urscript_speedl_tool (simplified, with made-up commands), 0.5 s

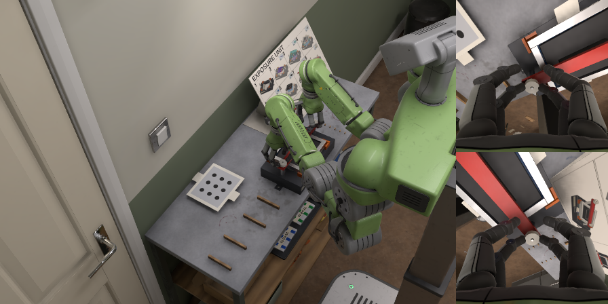R 196 1444 1346, 0 100 1, -38 0 93, 36, tips 18 -26 146, 18 26 146, -18 19 146, -18 -19 145. L 77 1443 1184, 0 100 1, 89 -1 45, 36, tips 19 26 147, 18 -26 147, -18 -18 146, -18 19 146. Base. Camera 1562, -6 76 65, 100 7 0

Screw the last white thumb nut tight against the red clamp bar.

right: speedl(in_tool([0.000, -0.001, 0.000, 0.00, 0.00, 0.00]), a=5)
right: rq_move(148)
right: set_thumb([0.000, -0.020, 0.000])
right: set_index([0.000, 0.021, 0.000])
right: set_middle([0.000, 0.035, 0.003])
right: set_ring([0.000, -0.032, 0.003])
left: speedl(in_tool([-0.001, 0.001, -0.002, 0.00, 0.00, 0.00]), a=5)
left: rq_move(148)
left: set_thumb([0.000, 0.022, 0.000])
left: set_index([0.000, -0.020, 0.000])
left: set_middle([0.000, -0.034, 0.003])
left: set_ring([0.000, 0.034, 0.003])
set_base([0.000, 0.000, 0.000])
